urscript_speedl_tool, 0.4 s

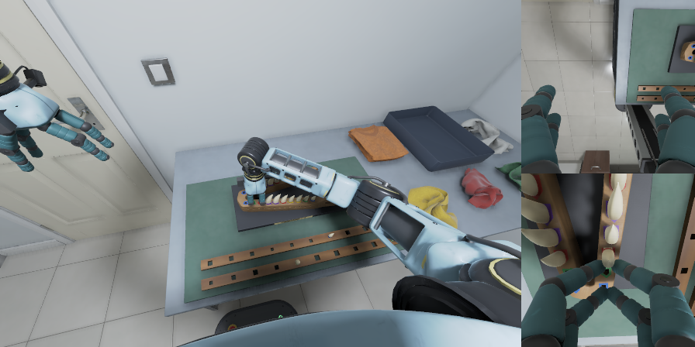R -19 594 353, -1 100 -1, 18 -1 -98, 5, tips 18 -10 129, 19 11 130, -19 5 131, -19 -6 131. L -380 282 268, 0 100 0, 98 0 21, 112, tips 19 66 131, 19 -66 131, -19 -66 131, -19 66 131. Base. Head -12 52. Camera 711, 0 79 61, 100 0 0

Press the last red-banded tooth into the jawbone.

speedl(in_tool([-0.001, 0.001, -0.002, 0.00, 0.00, 0.00]), a=5) # right
rq_move(255) # right
set_thumb([0.000, -0.012, 0.005]) # right
set_index([0.000, 0.019, 0.008]) # right
set_middle([0.000, 0.018, 0.011]) # right
set_ring([0.000, -0.022, 0.010]) # right
speedl(in_tool([-0.001, 0.000, 0.000, 0.00, 0.00, 0.00]), a=5) # left
rq_move(0) # left
set_thumb([0.000, 0.000, 0.000]) # left
set_index([0.000, 0.000, 0.000]) # left
set_middle([0.000, 0.000, 0.000]) # left
set_ring([0.000, 0.000, 0.000]) # left
set_base([0.000, 0.000, 0.000])
set_head([0.00, 0.00])
